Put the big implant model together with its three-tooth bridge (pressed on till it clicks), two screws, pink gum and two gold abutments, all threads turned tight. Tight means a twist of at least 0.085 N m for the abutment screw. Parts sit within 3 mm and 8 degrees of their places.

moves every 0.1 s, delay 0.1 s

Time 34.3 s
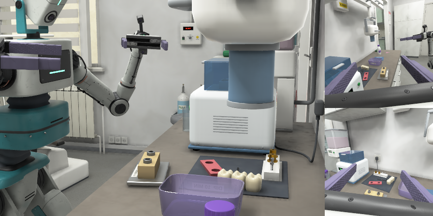C510 R442513494597507522520518404128e365582488 L485511617511507401401493489128e450574699

hold
R500497500 L500497500
R500490500e500491499 L500490500e500491500
R500482500e500482500 L500482500e500482500
R500477500e500477499 L500477500e501477500
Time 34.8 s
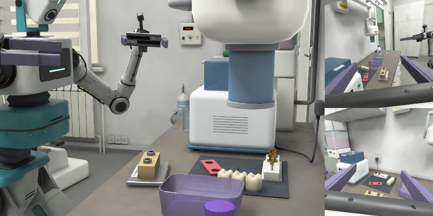C510 R442510494597507522520518404128e365580487 L485508617511507401401493489128e451573699

R500475500e500476497 L500475500e502476501
R500477500e500477498 L500477500e501477501
R500481500e500481501 L500481500e499481500
R500487500e500486506 L500487500e496486498
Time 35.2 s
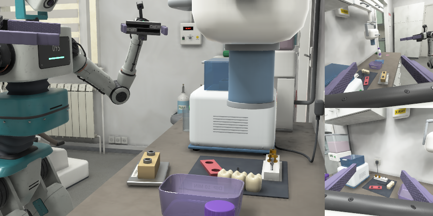C510 R442499494597507522520518404128e365570486 L485497617511507401401493489128e451562700

R500494500e500494506 Le496493498
hold
hold
hold
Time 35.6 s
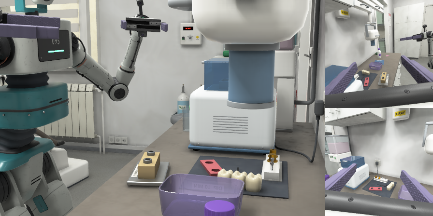C510 R442497494597507522520518404128e365566488 L485495617511507401401493489128e450558699

L500499500
R500500500 B501500502
B510500513
B524501530
R504501500 L503501501 B536501545
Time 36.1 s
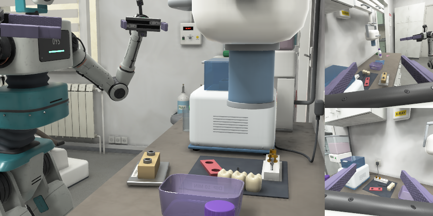C510 R444497494597506523522518404128e368566488 L486494618512507401401494487128e450558700

B541502550
B536501545
B523501530
hold
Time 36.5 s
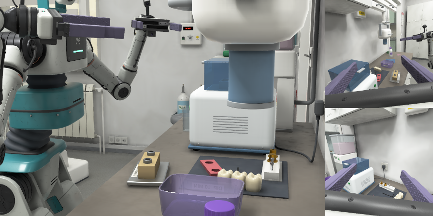C510 R476497502593507537535518408128e400566484 L500495631526507404404493473128e452558706

L497498499
R497499499
hold
hold
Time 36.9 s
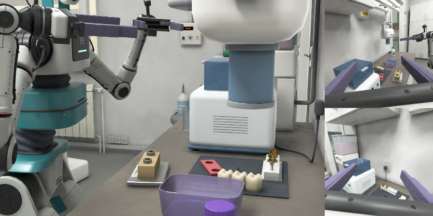C510 R479497503592507538537518409128e404566484 L500495632528507404404493472128e452558707

L500500500
hold
hold
R505506503497497502460
R512513507494493504460
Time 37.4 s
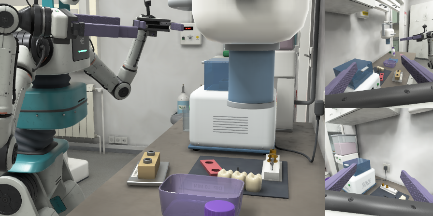C510 R479497503592507538537518409128e404566484 L500495632528507404404493472128e452558707

R523524514489487507460
R532534519483482510500
R537542521479479510460
R537545521477478509464
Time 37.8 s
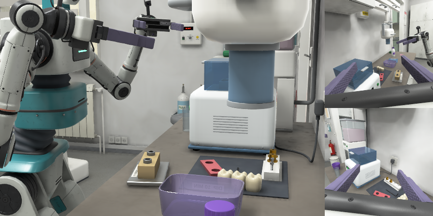C510 R489507509582524553553507415097e405560479 L500495632528507404404493472128e452558707

R531540517479481508500
R524533512483484506500e507457477
R521529509486486505500
R520529507487487504500e516464487
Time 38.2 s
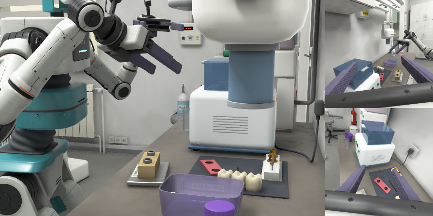C510 R503525517559551563576492435065e409543468 L501495632528507404404493472128e452558707

R519528505487487504500e530483497
R518526504488487504500e540497505
R519525505488486504500
R523533504485483505500
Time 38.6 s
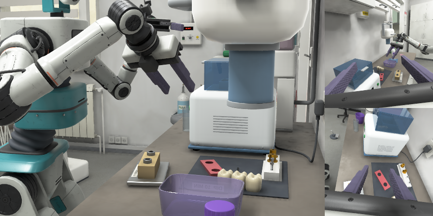C510 R511537520542566562588487455061e422534466 L500495632528507404404493472128e452558707

R531544503481478507500
R533550502480475508500
R531552499480476509500e556485533
R525548496482481508500e543482529
